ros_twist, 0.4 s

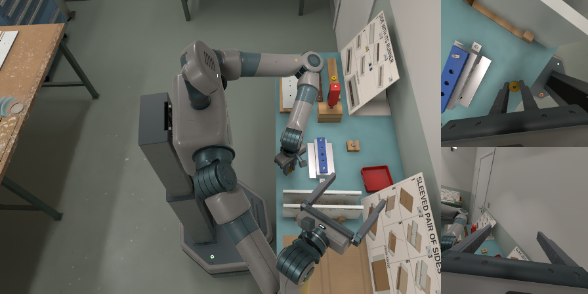R 446 -365 1416, 73 67 -12, 68 -71 17, 128. L 357 -22 889, 0 0 -100, -86 -51 -1, 29. Base. Camera 172 -716 2300, -6 52 -85, 99 -8 -12

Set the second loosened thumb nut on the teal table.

right_twist: {linear: {x: 0.000, y: 0.000, z: 0.000}, angular: {x: 0.00, y: 0.00, z: 0.00}}
right_gripper: {position: 0.128}
left_twist: {linear: {x: -0.001, y: -0.001, z: -0.040}, angular: {x: -0.01, y: 0.00, z: -0.31}}
left_gripper: {position: 0.001}
cmd_vel: {linear: {x: 0.000, y: 0.000}, angular: {z: 0.000}}
